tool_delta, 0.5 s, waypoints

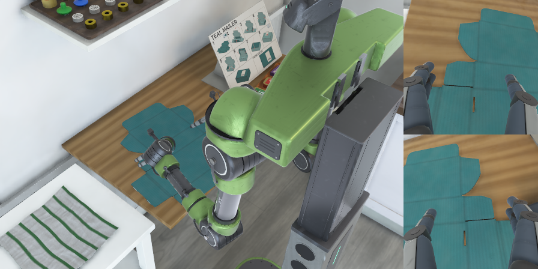R 19 1276 1360, -48 76 43, 73 7 68, 126, tips 0 -74 145, 12 73 146, -12 73 146. L -186 1278 1170, -40 77 51, 73 -7 68, 126, tips 0 74 146, 12 -73 147, -12 -73 147. Base. Camera 2221, 0 71 70, 100 0 0

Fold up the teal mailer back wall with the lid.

R475494531t500499500i500501500m500501500 L475499528501501500500t500501500i500499500m500499500 B500500500
